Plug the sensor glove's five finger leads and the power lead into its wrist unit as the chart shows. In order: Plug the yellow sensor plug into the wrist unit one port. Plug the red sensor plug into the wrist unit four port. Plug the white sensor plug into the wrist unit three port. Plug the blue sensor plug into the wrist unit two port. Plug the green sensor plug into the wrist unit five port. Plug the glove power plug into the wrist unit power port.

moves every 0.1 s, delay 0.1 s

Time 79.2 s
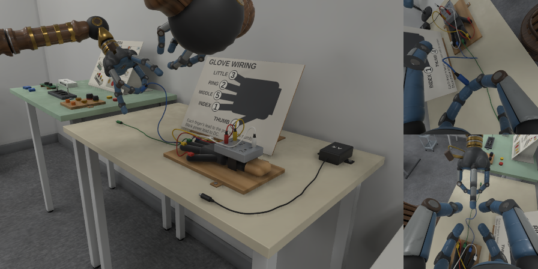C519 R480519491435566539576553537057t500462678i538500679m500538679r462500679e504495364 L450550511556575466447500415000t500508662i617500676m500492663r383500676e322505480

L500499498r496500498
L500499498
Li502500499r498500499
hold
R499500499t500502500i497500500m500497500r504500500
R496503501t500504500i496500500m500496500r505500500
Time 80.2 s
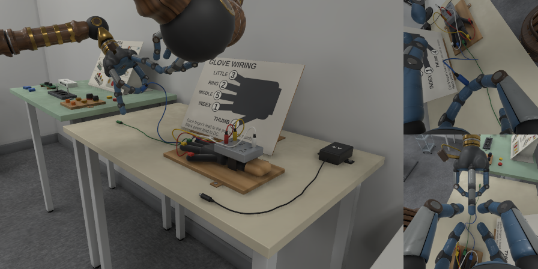C519 R474525496436566539576553536047t500467678i533500679m500533679r469500678e500497367 L450551510556575466448500415000t500507662i623500674m500492662r377500674e322505480

R468533519500500499500t500504500i495500500m500495500r504500500
R469531518t500504500i495500500m500495500r505500500e485501518
R473527515t500504500i495500500m500495500r505500500e487500516
R481520510t500504500i495500500m500495500r505500500e489501512
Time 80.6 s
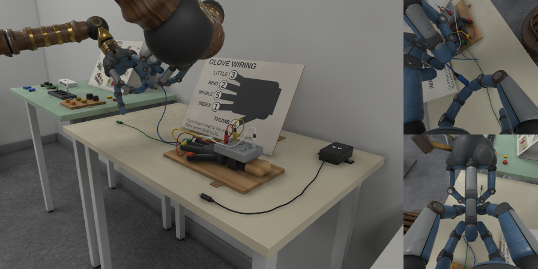C519 R461539504436566538576553537036t500472678i527500679m500528679r473500679e493498374 L450551511556575466448500415000t500507662i623500674m500492662r377500674e322505480

R487512506t500504500i495500500m500495500r505500500e492501508
R494506502t500504500i495500500m500495500r505500500
R496502500t500504501i495500500m500495500r505500500
Rt500504501i495500500m500495500r505500500
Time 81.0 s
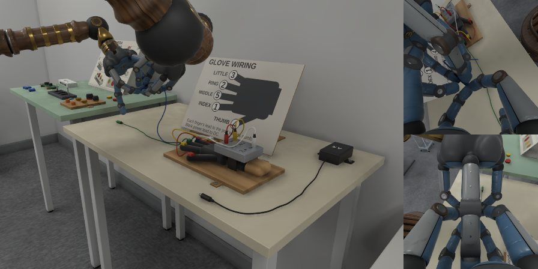C519 R456545507436566539577553536026t500477678i521500679m500522679r479500679e491499375 L450551510556575466448500415000t500507662i623500674m500492662r377500674e322505480

Rt500505500i494500500m500495500r506500500
Rt500506500i494500500m500494500r506500500
Rt500506500i494500500m500494500r506500500
Rt500505500i494500500m500494500r506500500
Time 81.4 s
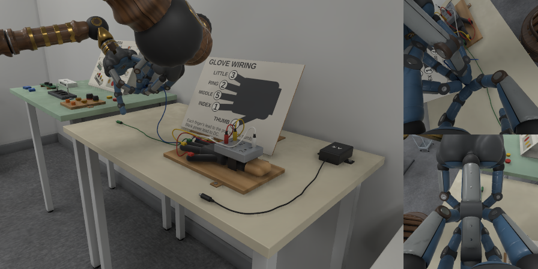C519 R456545507436566539577553536014t500483679i515500680m500516679r485500680e490499375 L450551510556575466448500415000t500507662i623500674m500492662r377500674e322505480

Rt500506499i499500499m500494499r501500499
Rt500502499i495500497m500496498r505500497
Rt500509494i483500490m500485491r516500490
Rt500516489i473500483m500475483r526500483
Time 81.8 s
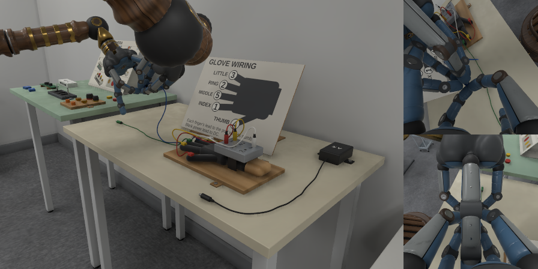C519 R456545507436566539577553536008t500486680i514500680m500514680r486500680e490499375 L450551510556575466448500415000t500507662i623500674m500492662r377500674e322505479

Rt500520487i468500479m500470479r531500479
Ri469500479
hold
hold
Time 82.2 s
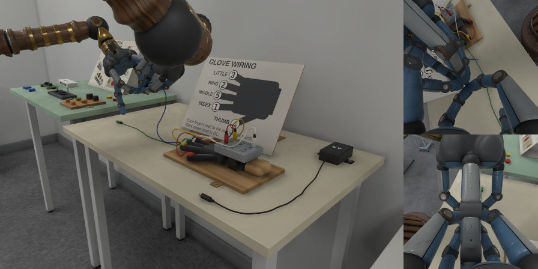C519 R456545507436566539577553536006t500488678i513500679m500513679r488500679e490499375 L450551510556575466448500415000t500507662i623500674m500492662r377500674e322505480

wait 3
R502497497 Lt500498498m500502499
R503496495 Lt500499500m500501500
R506494494 Lt500501500m500499500
R509493493 L499499499t500502500m500498500
R514492489 L497498501t500502499m500497500
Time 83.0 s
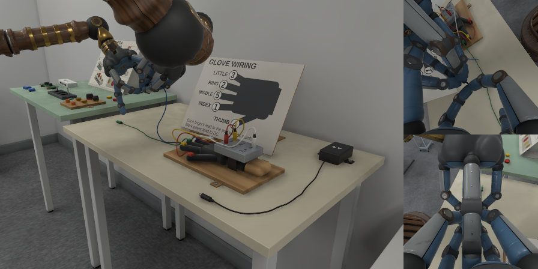C519 R458543506436566539577553536006t500488678i513500679m500513679r488500679e492499374 L450551511556575466448500415000t500508663i623500674m500491662r377500674e322505479

R521491485500498500500 L493497503t500508500i511500493m500492500r489500493
R530492481500494497500 L487495507t500511500i517500489m500489500r484500490
R536494477501490493500e520484498 L482494512501500501500i518500488r482500488
R536495475501487490500 L478495517503501504500i513500491r488500491
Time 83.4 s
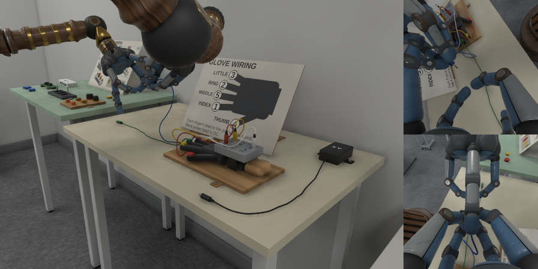C519 R468540499436568536577550541006t500488678i513500679m500513679r488500679e497497370 L446549513556575466448500415015t500518662i635500666m500483662r365500666e319504480

R535495474501485489500 L477497520506502508500i507500494r493500494
R534494473500484489500 L478499522508503512500i504500497r497500497e498475526
R533493473500485489500 L480501523510504515500r495500496e501471530
R532493473500485488500 L482503524511503515500i505500496e506472528
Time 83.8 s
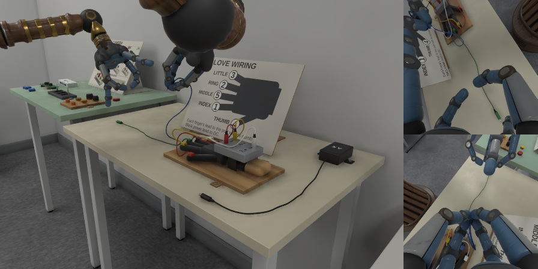C519 R484538488442577524573537558006t500488678i513500679m500513679r488500679e505490368 L436549523544585472445501417021t500520662i643500661m500479662r358500661e316495488

R532493472501484488500 L484506524511503515500i503500497
R532492471501484488500 L486508525511503515500r499500499
R531492471500484489500e518482494 L486511525510503515500
R531492472500484489500e518481494 L487513524511503515500
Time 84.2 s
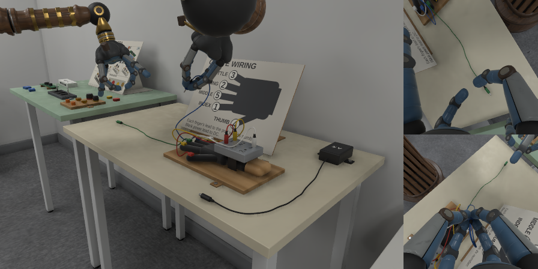C519 R498536476452586514563523574006t500488678i513500679m500513679r488500679e513484363 L428553535523596485441501420021t500520662i646500658m500479662r354500658e320485498

R531492472500484488500e516483492 L489515522511503515500
R530492471500485488500e514485490 L491517517509503512500
R531493470500485489500e514486488 L493517512507502509500
R531494471501485489500e514487486 L495514506505501505500
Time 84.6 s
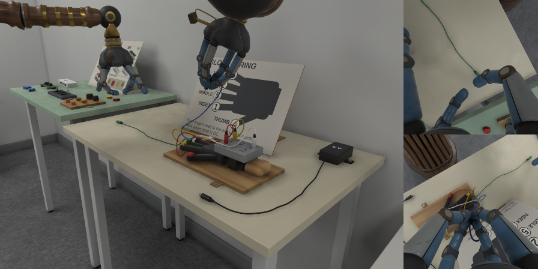C519 R513533464465594506548512587006t500488678i513500679m500513679r488500679e519479356 L423561545503600497437500422021t500520662i646500657m500479662r354500658e327480503

R531495471501485488500 L498509502
R530498471500485489500 L499505499
R529503472500485489500 L500503498500500500500
R524514476501485489500
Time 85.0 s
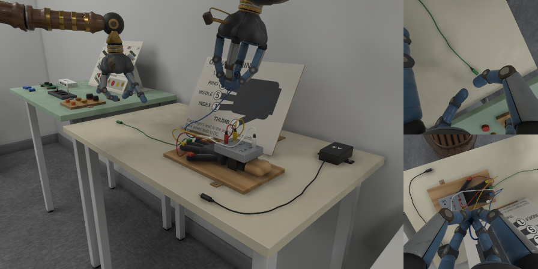C519 R527533452481598501528505596006t500488678i513500679m500513679r488500679e524476347 L422565547500600500436500423021t500520662i646500657m500479662r354500658e327481502

R517526482501485489500e503501486
R509536490500486489500
R502538496500489491500
R498533499501493495500
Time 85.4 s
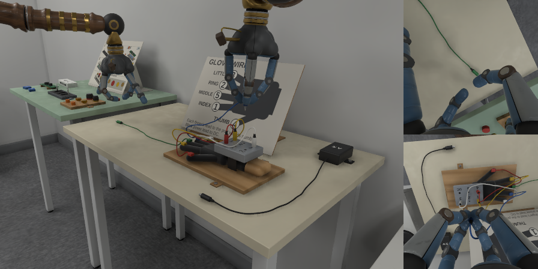C519 R534545446496600499507501600006t500488678i513500679m500513679r488500679e524479342 L422565547500600500436500423021t500520662i646500657m500479662r354500658e328481502

R499523499
R499513499500500499500
R499506499
hold
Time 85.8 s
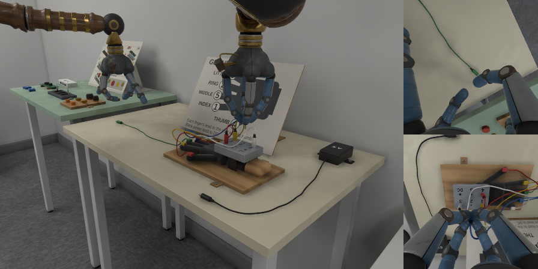C519 R534554446499600500503500600006t500488678i513500679m500513679r488500679e522482342 L422565547500600500437500423021t500520662i646500657m500479662r354500658e328481502

R500500499
hold
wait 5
R499500499
hold
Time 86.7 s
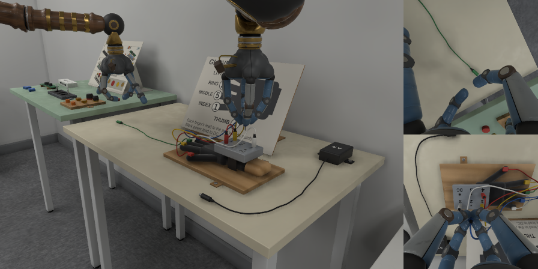C519 R534555446500600500503500600006t500488678i513500679m500513679r488500679e522482342 L422565547500600500437500423021t500520662i646500657m500479662r354500658e328481502

hold
hold
R500504498 L500505498
R499509498 L500513498
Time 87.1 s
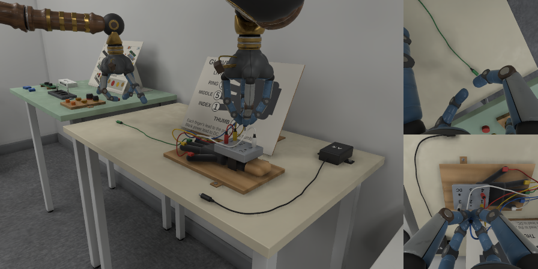C519 R533556446500600500503500600006t500488678i513500679m500513679r488500679e522482342 L422566547500600500437500423021t500520662i646500657m500479662r354500658e328481502

R499514498501500499500e498503502 L500527499
R499515498 L500537499e513511495
R500511498 L499540498e514512494
R500505499 L499536498e514512493
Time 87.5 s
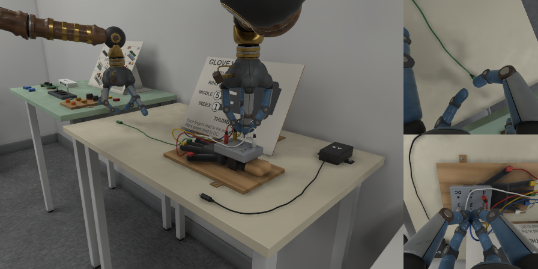C519 R533562446500600500503500600006t500488678i513500679m500513679r488500679e521484342 L422581546500600499436499423021t500520662i646500657m500479662r354500658e332486499

R500502498 L499525499501500500500e511509495
L500515498
L500507499
L500503499
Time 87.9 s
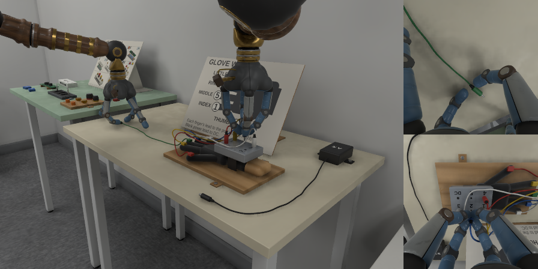C519 R533562446500600500503500600006t500488678i513500679m500513679r488500679e521484342 L422590547500600500436500423021t500520662i646500657m500479662r354500658e334489498

hold
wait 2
Lt500496501m500504501
R499500499
R499502499 Lt500495500m500505500
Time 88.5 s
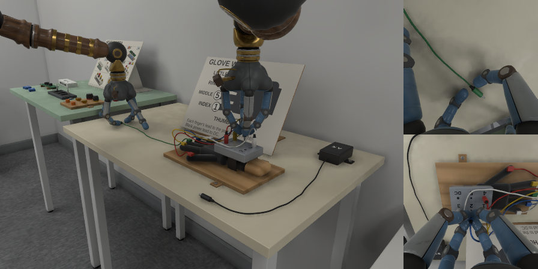C519 R533562446500600500503500600006t500488678i513500679m500513679r488500679e521484342 L422590547500600500436500423018t500518663i646500657m500481663r354500658e334489498

R499504499 Lt500495500m500506500
R500505499 Lt500495500m500506500
R500505499 Lt500495500m500505500
R499505499500500500500 Lt500495500m500506499
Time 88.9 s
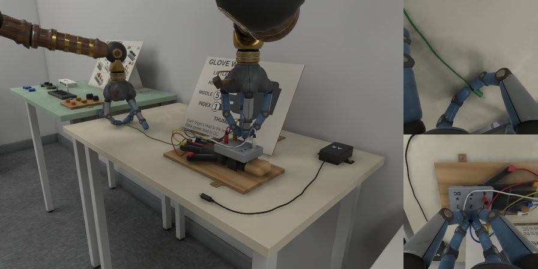C519 R533564446500600500503500600006t500488678i513500679m500513679r488500679e520485342 L422590547500600500436500423005t500512663i646500657m500487664r354500658e334489498

R499505498 Lt500495500m500506500
R500506498 Lt500499499m500502498
R500508498 Lt500496497i496500504m500507495r504500503
R499509498 Lt500495496i493500506m500508494r506500505
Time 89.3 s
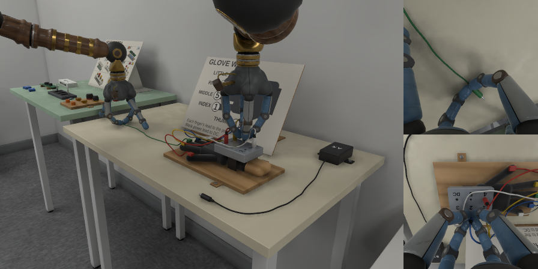C519 R533566446500600500503500600005t500488678i513500679m500513679r488500679e519485343 L422590547500600500436500423000t500509664i646500657m500490664r354500658e334489498

R499508498 Li493500506r508500506
R499510498 Li494500505r508500506
R499512498 Lt500495496i493500505m499508494r508500506
R499513498 Lt500494496i493500505m499509494r508500505
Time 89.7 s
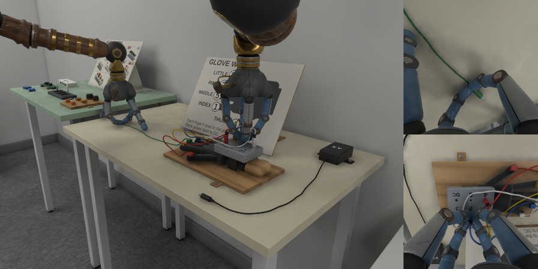C519 R533567446500600500503500600005t500488678i512500679m500513679r488500679e519486343 L422590547500600500436500423000t500508663i638500664m501491663r363500665e334489498

R500500499500500500500 Lt500494495i494500505m499510493r508500505
Lt500493495i492500505m500511492r508500505
Lt500493494r508500505
hold
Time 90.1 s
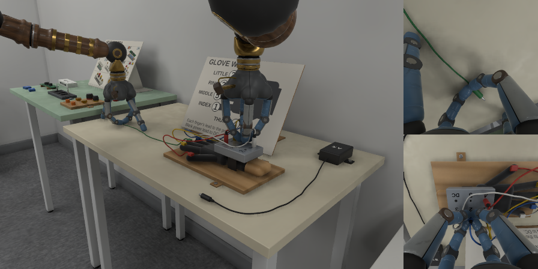C519 R533567446499600500503500600005t500488678i513500679m500512679r488500679e519486343 L422590547500600500436500423000t500508663i633500668m501491664r368500668e334489498

Li492500505r508500505
hold
Rm500472480 Li492500505r508500505
R499500498t500517489i473500482m500475483r527500482 L501501497
Rt500508495i486500491m500487492r514500491 L504500494
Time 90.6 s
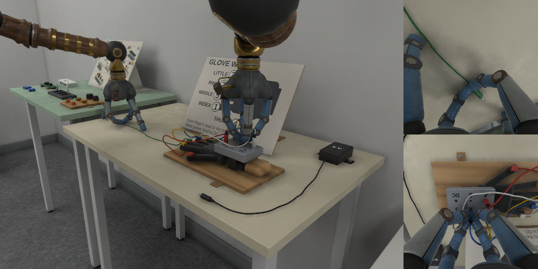C519 R533567446500600500503500600006t500488678i513500679m500513679r488500679e519486343 L422589546500600500436500423000t500508663i630500670m501491664r370500669e334489498

R499499498t500499499i499500498m500500498r500500498 L508500490i492500505r508500505
Rt500496501i504500500m500503500r496500500 L512500485i493500504r508500505
Ri504500500m500503500 L515501481i495500502r509500505
Rt500497501i504500500r498500500 L516502480
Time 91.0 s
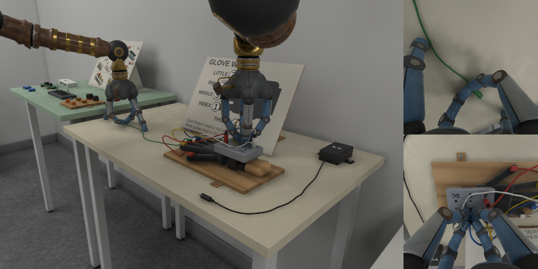C519 R533567446500600500503500600012t500484679i514500678m500516679r484500679e519486343 L427588542501600500437500423000t500508663i621500675m501491664r373500672e336490497

Rt500499500 L514503483i497500501
Ri504499501 L511504486i496500502r508500504
Ri504499501 L506504491
Ri505499501 L503505494e508499502
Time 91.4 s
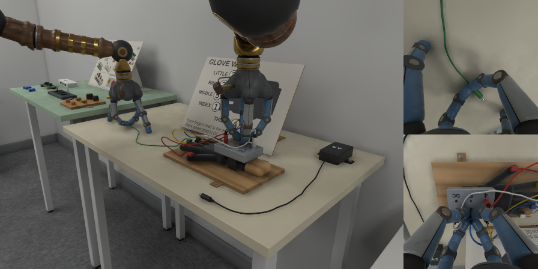C519 R533567446500600500503500600013t500483679i515501678m500516679r483500679e519486343 L431588538501600500437500423000t500508663i615499677m501491664r375500673e337492496

Ri505499502
hold
Rt500499500i507499503m500501500r499500500 Lt500493495r506500503
R499492499t500493500i513499502m500507500r494500500 Lt500497497m500505496r504500502
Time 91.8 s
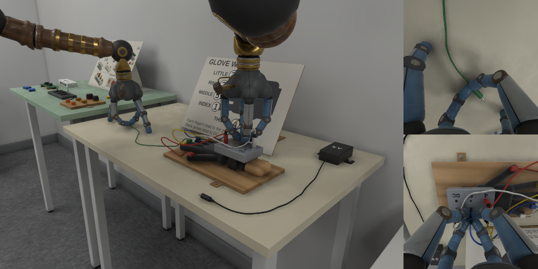C519 R533567446500600500503500600014t500483679i515501678m500516679r483500679e519486343 L431588537501600499437500423000t500508663i615499677m501491664r374500672e337491497

R499480499t500488500i521498502m500512500r488500500 L502505495t500501500m500500501r501500500
R499466500500502501500t500484500i528498501m500517500r484500500 Lm500499500r501500500
R500455499499505504500t500483500i529499500m500516500r484500500e510483504 Lt500502500i501500500m500498500
R501453499499509507500t500490500i513500500e510482507 Lt500502500m500497500
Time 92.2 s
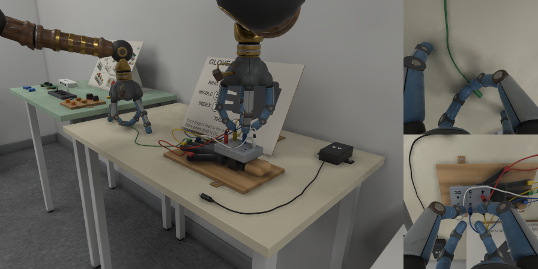C519 R533554446497600500507500600046t500466679i541499678m500532678r468500678e522482342 L431588537502600499437500423000t500510663i613499678m501490664r372500670e337491497

R501457500499513510500i499501500e508485508 L499505498t500504500m500496500r502500502
R497462503499515511500i492501500 L496505501t500508500i508501496m500491500r494500497
R490465508499515512500i493501500 L493505504t500509499i523502487m500491499r491501495
R482470513498514512500 L489505507i523502486r487501491
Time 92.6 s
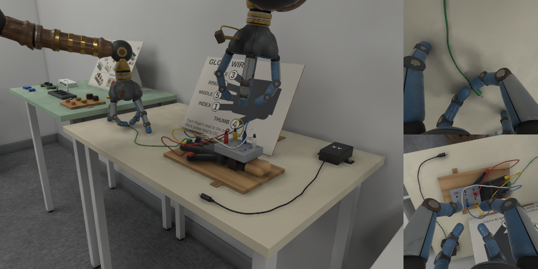C519 R531537448482598501527504596056t500462679i539500678m500537678r463500679e524478345 L430589538501600499437500423015t500518663i622499674m501483663r367500668e337491497

R477475516498514512500 L487503509i530502478r488501491
R474479517499515511500 L486500510t500501500i517501486r489500490
R472482518499515511500 L488499509i507500494r492500493
R471484518499515511500e493502516 L491499506r498500498
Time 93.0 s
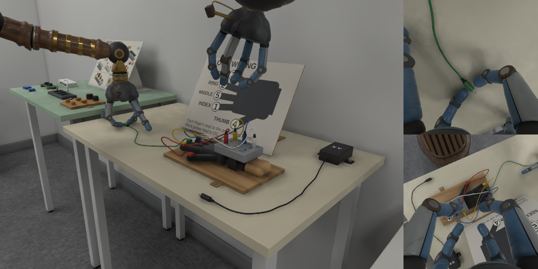C519 R519528456467594504546512588056t500462679i538500679m500537678r463500679e521479352 L424590543500600500436500423022t500521663i648501656m501479663r356500659e334491496

R472486519499515511500e493502514 L495499503r497500497
R472487519500514512500e492506513 L497499501r500499500
R471488518500514512500e490509512
R470489519499515511500e489510511 Lr501500501
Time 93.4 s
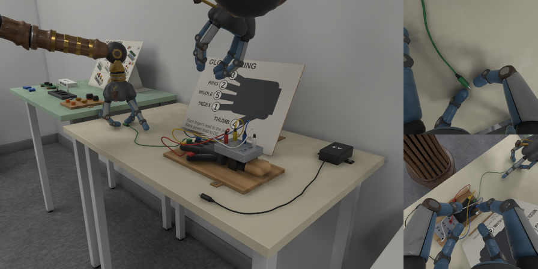C519 R506522465453587512562523575056t500462679i538500679m500537678r463500679e518482356 L423590544500600500436500423022t500521663i647500657m501479663r353500657e333491497

R470489519499515511500e489510510
R469491518500515512500e488512508
R470492519500515511500
R470494519500514511500
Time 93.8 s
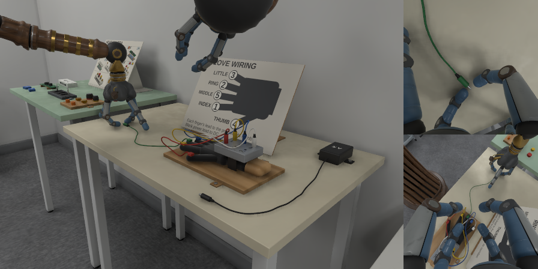C519 R493517474443579522573536559056t500462679i538500679m500537678r463500679e513487359 L423590544500600500436500423022t500521663i647500657m501479663r354500658e333490497

R468497519500514511500
R469500518500515511500
R470504517500515511500
R475507514500512509500
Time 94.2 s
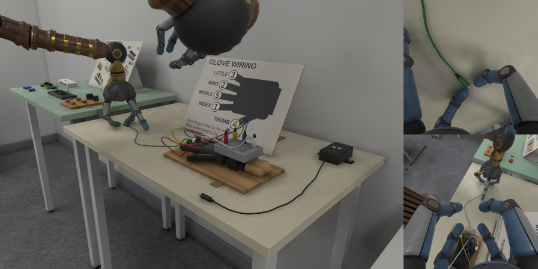C519 R479517484437570534577549542056t500462679i538500679m500537678r463500679e505495360 L423590544500600500436500423022t500521663i647500657m501479663r354500658e334490497

R482509509501508506500e489511500
R490506504501504503500
R496502500
hold
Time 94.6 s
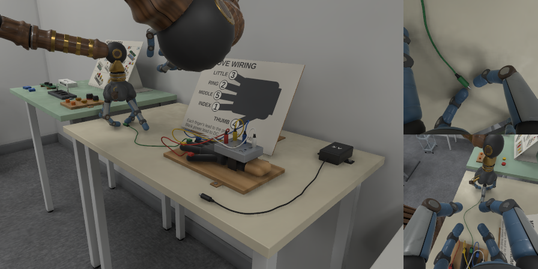C519 R474520487436566539577553536056t500462679i538500679m500537678r463500679e501499359 L423590544500600500436500423022t500521663i647500657m501479663r354500658e334490497

hold
L500499501500506500500t500497500m499503500
L501499503500510500500t500495500m499505500
L501499502500507500500
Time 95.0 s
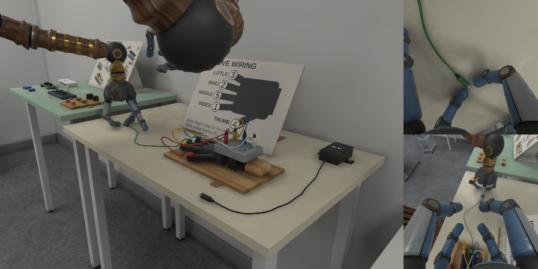C519 R474520487436566539577553536056t500462679i538500679m500537678r463500679e501499359 L423590545500600500431500428017t500518663i647500657m500481663r354500658e334489497

Lt500495500m500505500
Lt500495500m500505500
Lt500495500m500505500
Lt500495500m500506500
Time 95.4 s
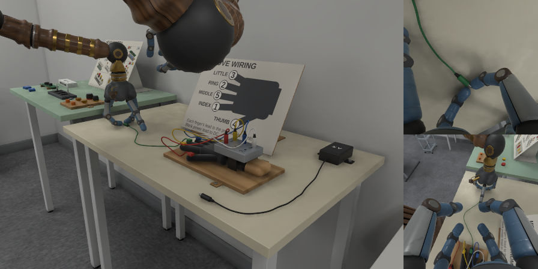C519 R474520487436566539577553536056t500462679i538500679m500537678r463500679e501499359 L423590545500600500429500429005t500512663i647500657m500487663r354500658e335489498

R500500499 Lt500495500m500506499
Lt500495500m500506499
Lt500499498i498500502m500503497r501500500
Lt500499497i494500505m500504496r504500503
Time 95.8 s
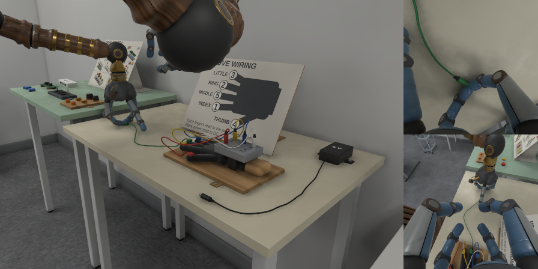C519 R474520487436566539577553536056t500462679i538500679m500537678r463500679e501499359 L423590545500600500429500429000t500508663i646500657m500492663r355500658e335489498

Lt500498497i493500506r508500506
Lt500496498i492500506m500504498r508500506
Li492500506r508500506
R500499498 L500498499i492500506r508500505
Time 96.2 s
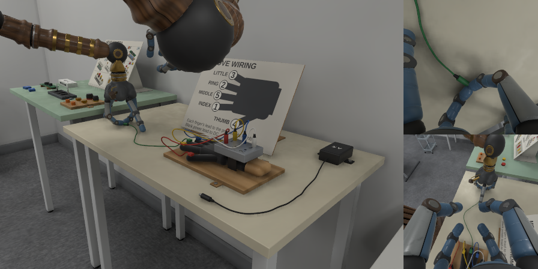C519 R474520487436566539577553536056t500462679i538500679m500537678r463500679e501499359 L423590545500600500429500429000t500508663i637500664m500492663r363500665e335489498

L500497499i492500505m500505497r508500505
L500495499t500496497i492500505m500506496r508500505
L500492498t500495496i492500505m500507495r507500504e501495504
L501483497i492500505r507500504
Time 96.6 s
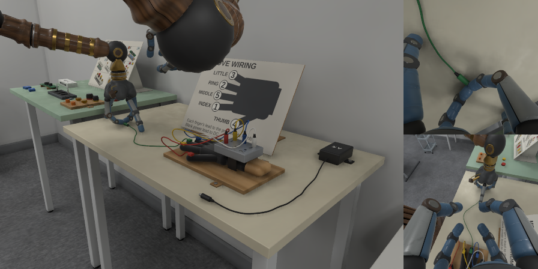C519 R474520487436566539577553536056t500462679i538500679m500537678r463500679e501499359 L423588545500600500429500429000t500508663i628500670m500492663r372500670e334488498

L502473495i491500505r506500504
L504465490499500498500i491500504m500508495r505500503
L506461484497499496500t500494495i493500503m500509494r505500503e491492504
L509462480494497493500t500493495m500509493r507500503e489496501
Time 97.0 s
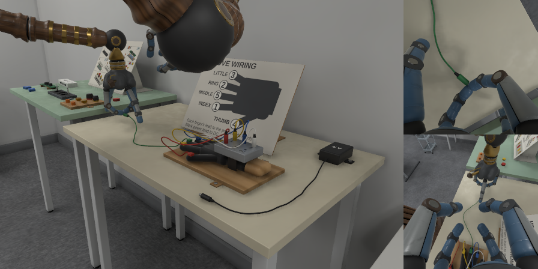C519 R474520487436566539577553536056t500462679i538500679m500537678r463500679e501499359 L425575541503600499430501429000t500508663i618500676m500492663r378500674e329485500

L511465477490496489500i498500501r506500503e487504495
L513470473488495487500e487511489
L514474471488494486500e488514485
L515478468488494485500e489517482
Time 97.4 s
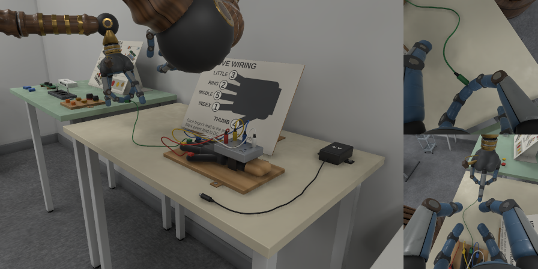C519 R474520487436566539577553536056t500462679i538500679m500537678r463500679e501499359 L431561530521597485436502424000t500507663i616500676m500492663r384500676e321489495

L516480467488495485500
L516483465488495485500
L517485464488495485500
L516487467489495487500
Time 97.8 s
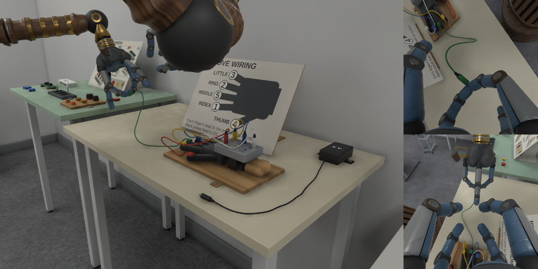C519 R474520487436566539577553536056t500462679i538500679m500537678r463500679e501499359 L439554515544586472443502418000t500507663i616500677m500492663r384500677e317499484

L514490472490495489500e499519478
L510493478493497492500
L506496485496499495500
L503498492498499497500
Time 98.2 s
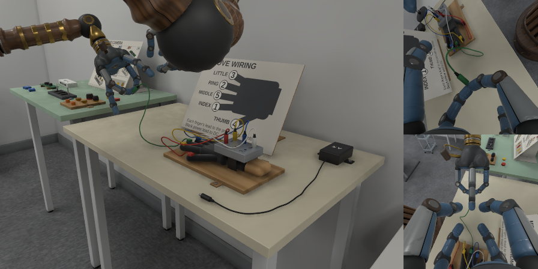C519 R474520487436566539577553536056t500462679i538500679m500537678r463500679e501499359 L444550506555576466447501415000t500507663i616500677m500492663r384500677e316506476

L501498496
hold
hold
R496502500t500501500
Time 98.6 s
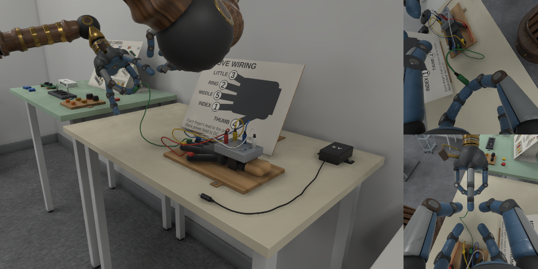C519 R474520487436566539577553536056t500462679i538500679m500537678r463500679e501499359 L444550505556575466447500415000t500507663i616500677m500492663r384500677e316506475

R491507503t500505500i496500500m500496500r504500500
R483515508
R477522513500501501500t500505500i496500500m500496500r504500500
R471528516t500505500i495500500m500496500r504500500
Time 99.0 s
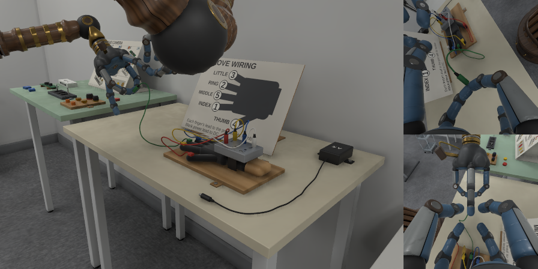C519 R467526491436566539576554536048t500467679i535500679m500534678r466500679e498501362 L444550505556575466447500415000t500507663i616500677m500492663r384500677e316506475

R467532518501501500500t500505500m500496500r504500500
R468531517t500505500i495500500m500496500r504500500
R472527515t500505500i495500500m500496500r505500500e488503513
R480520511t500505500i495500500m500496500r505500500
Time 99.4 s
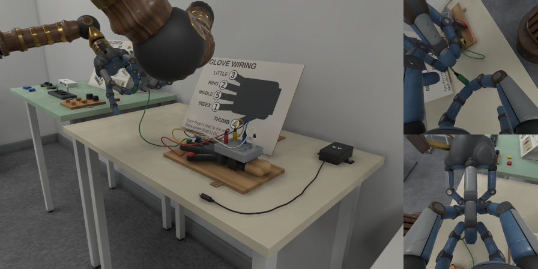C519 R454540499435566539576554536037t500473679i529500679m500530679r471500679e491504367 L444550505556575466447500415000t500507663i616500677m500492663r384500677e316507475

R488512506t500505500i495500500m500496500r505500500
R493505502t500505500i495500500m500495500r505500500
R497502500t500505500i495500500m500495500r505500500
R499500499t500505500i495500500m500495500r505500500
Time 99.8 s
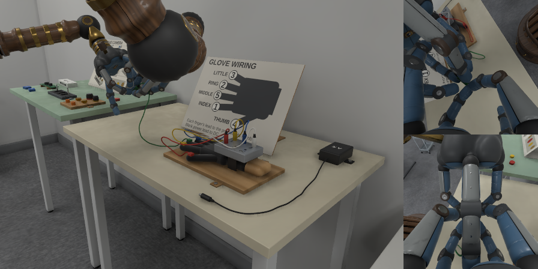C519 R450544501436565540577554536025t500480679i524500679m500524679r476500679e489504369 L444550505556575466447500415000t500507663i616500677m500492663r384500677e316507475

Rt500505500i495500500m500495500r505500500
Rt500505500i495500500m500495500r505500500
Rt500505500i494500500m500495500r505500500 Lt500493494m500509494
Rt500505500i494500500m500495500r506500500
